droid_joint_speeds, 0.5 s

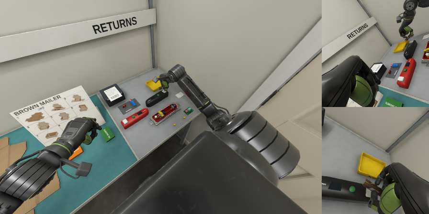R joints 15 38 2 104 25 -79 23, 511 -412 88, 8 -2 -100, 95 -29 8, 6, tips 18 32 107, 18 61 108, 6 44 65, -10 42 58, -22 41 53. L joints 45 45 -62 136 23 -52 44, 406 15 180, 34 -35 -88, -63 61 -48, 0, tips 21 -44 80, 17 -47 124, 6 -44 74, -10 -40 66, -22 -38 60. Torso joints 451. Base. Head -39 52. Camera 81 -48 594, 48 -39 -78, -62 -78 0

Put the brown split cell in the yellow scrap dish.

[0.67, -0.25, -0.24, -0.93, -0.56, 0.29, 0.25, 1.00, 0.000, 0.000, 0.000, 0.000, 0.000, 0.000, 0.000, 0.000, 0.000, 0.000, 0.000, 0.000, 0.000, 0.000, 0.000, 0.00, 0.00, 0.00, 0.00, 0.00, 0.00, 0.00, 1.00, 0.000, 0.000, 0.000, 0.000, 0.000, 0.000, 0.000, 0.000, 0.000, 0.000, 0.000, 0.000, 0.000, 0.000, 0.000, 0.000, 0.000, 0.000, 0.000, 0.00, 0.00]
